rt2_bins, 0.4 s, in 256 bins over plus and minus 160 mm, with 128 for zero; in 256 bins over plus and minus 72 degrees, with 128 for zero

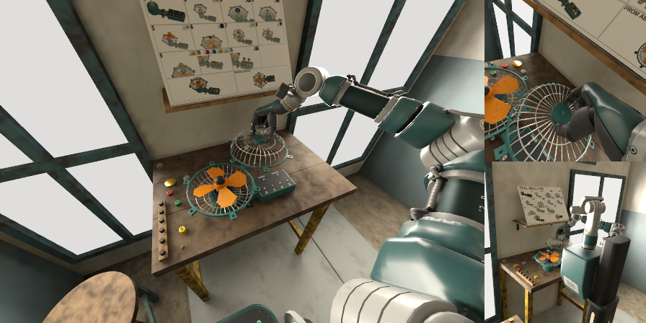R 501 -262 189, -8 22 -97, 91 41 2, 25, tips 15 21 124, 16 77 126, 6 45 63, -10 43 56, -22 42 51. Base. Head -21 43. Camera 70 -34 497, 71 -26 -66, -36 -93 -2

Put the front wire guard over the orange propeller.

0 97 185 142 127 128 139 229 128 128 128 128 128 128 128 128 128 128 128 128 128 128 128 128 128 128 128 128
